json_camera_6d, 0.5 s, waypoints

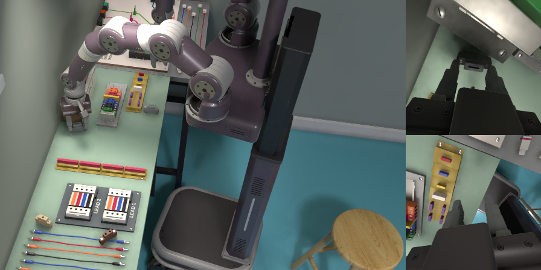R -168 -280 1988, -11 69 72, 90 -24 37, 37. L -442 -35 1823, -11 69 72, 94 -15 29, 45. Base. Camera 1378, 11 -69 -72
{"right": {"position": [-0.168, -0.280, 1.988], "rotation": [-0.427, -0.684, 0.591, 0.897, -0.238, 0.372], "gripper": 0.037}, "left": {"position": [-0.442, -0.035, 1.823], "rotation": [-0.310, -0.710, 0.632, 0.944, -0.152, 0.293], "gripper": 0.045}, "base": [0.000, 0.000, 0.000]}

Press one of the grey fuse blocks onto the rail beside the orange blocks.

{"right": {"position": [-0.168, -0.280, 1.988], "rotation": [-0.427, -0.684, 0.592, 0.897, -0.238, 0.372], "gripper": 0.037}, "left": {"position": [-0.443, -0.035, 1.823], "rotation": [-0.309, -0.712, 0.630, 0.945, -0.154, 0.289], "gripper": 0.000}, "base": [0.000, 0.000, 0.000]}
